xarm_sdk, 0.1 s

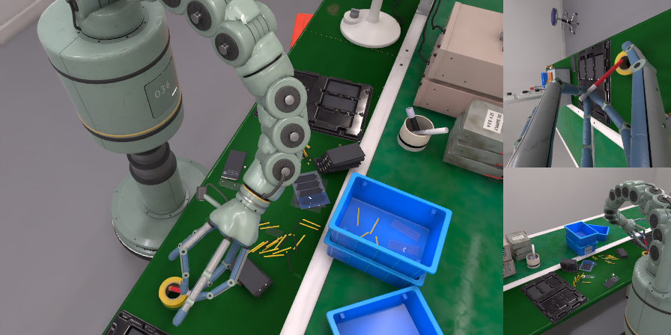R 466 -424 901, -24 -79 -57, 81 17 -57, 7, tips 0 -10 191, 103 -33 189, 6 8 191, -6 8 191, -103 -33 189. Camera 680 -594 1647, -26 52 -82, 90 44 -1
arm.set_servo_cartesian([466.5, -423.8, 901.1, -135.3, 36.5, 132.3])
arm.set_gripper_position(33)
arm.move_thumb(0.0, -10.0, 191.1)
arm.move_index(102.9, -33.4, 189.5)
arm.move_middle(5.6, 7.7, 191.5)
arm.move_ring(-5.7, 7.8, 191.0)
arm.move_little(-102.9, -33.4, 189.0)

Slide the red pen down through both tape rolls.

arm.set_servo_cartesian([464.6, -422.9, 884.2, -135.4, 36.6, 132.3])
arm.set_gripper_position(0)
arm.move_thumb(0.0, -1.8, 187.5)
arm.move_index(102.8, -33.7, 189.5)
arm.move_middle(4.6, -0.3, 188.3)
arm.move_ring(-5.6, 0.8, 189.0)
arm.move_little(-102.8, -33.6, 189.0)
